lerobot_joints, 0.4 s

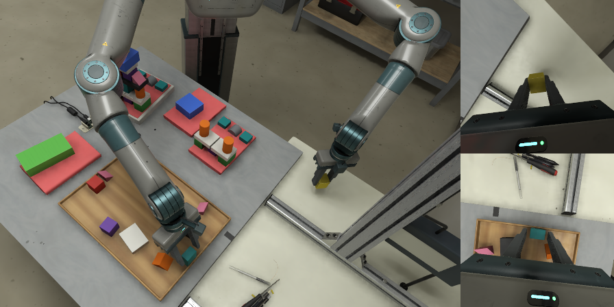R joints 70 25 -91 52 -96 55 -12, 799 -222 63, 21 17 -96, 63 -77 0, 56. L joints 86 35 -124 86 -92 53 -130, 632 272 66, 1 0 -100, 5 100 0, 38. Torso joints 816. Base. Camera 1087 -263 1015, -53 21 -82, 21 97 11
{"right_j1.pos": 69.5, "right_j2.pos": 25.1, "right_j3.pos": -91.1, "right_j4.pos": 52.3, "right_j5.pos": -95.7, "right_j6.pos": 55.0, "right_j7.pos": -12.0, "right_grip.pos": 44, "left_j1.pos": 86.3, "left_j2.pos": 35.2, "left_j3.pos": -124.3, "left_j4.pos": 86.2, "left_j5.pos": -91.7, "left_j6.pos": 53.3, "left_j7.pos": -130.1, "left_grip.pos": 29, "t1.pos": 815.7, "forward.pos": 0.0, "left.pos": 0.0, "turn_left.pos": 0.0}

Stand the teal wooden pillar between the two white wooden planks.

{"right_j1.pos": 67.7, "right_j2.pos": 23.7, "right_j3.pos": -90.9, "right_j4.pos": 49.1, "right_j5.pos": -95.6, "right_j6.pos": 53.3, "right_j7.pos": -13.9, "right_grip.pos": 44, "left_j1.pos": 86.3, "left_j2.pos": 35.2, "left_j3.pos": -124.3, "left_j4.pos": 86.2, "left_j5.pos": -91.7, "left_j6.pos": 53.3, "left_j7.pos": -130.1, "left_grip.pos": 0, "t1.pos": 815.8, "forward.pos": 0.1, "left.pos": 0.0, "turn_left.pos": 0.0}
